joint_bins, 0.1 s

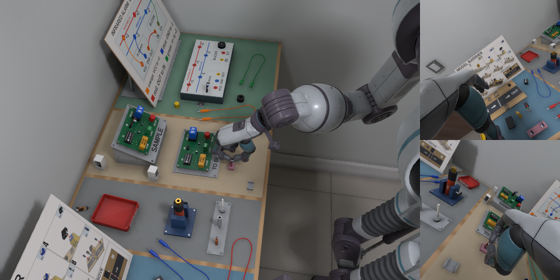R joints 20 23 -33 133 -2 -91 37, 489 -76 36, 0 -1 -100, 100 4 0, 0, tips 24 46 133, 28 70 135, 8 54 90. L joints -2 47 45 134 60 -91 9, 434 517 257, 0 0 -100, -100 0 0, 119, tips 21 13 152, 30 -130 154, 6 -130 154. Torso joints 511. Base. Camera 365 715 1091, 15 -62 -77, -97 -23 0

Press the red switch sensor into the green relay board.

128 128 128 128 128 128 128 0 128 129 127 128 127 128 128 128 128 128 128 128 128 128 128 128 255 128 128 128 128 128 128 128 128 128 128 128 128 128
